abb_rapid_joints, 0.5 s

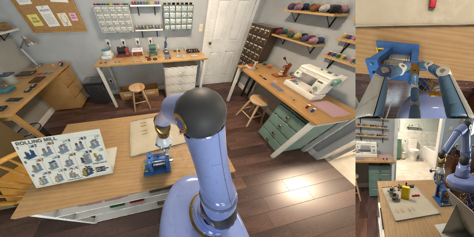R joints -34 17 -12 126 6 38 132, 389 145 146, 0 1 -100, -41 -91 -1, 19, tips 0 -18 147, 14 9 147, -15 9 146. Torso joints 578. Base. Camera 20 137 784, 69 -12 -72, -17 -98 0
MoveAbsJ [-33.9,17.0,-11.6,125.5,6.1,37.9,132.3], vmax, fine, tool0;
g_MoveTo 18.6;
Set_thumb [0.0,-17.7,146.8];
Set_index [14.2,8.6,147.0];
Set_middle [-15.3,8.7,146.0];
Set_torso [578.4];
Set_base [0.0,0.0,0.0];

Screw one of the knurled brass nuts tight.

MoveAbsJ [-34.0,16.9,-11.5,125.5,6.0,38.0,132.4], vmax, fine, tool0;
g_MoveTo 31.0;
Set_thumb [0.0,-25.9,146.1];
Set_index [21.7,13.6,146.7];
Set_middle [-21.5,12.8,146.2];
Set_base [0.0,-0.2,0.0];
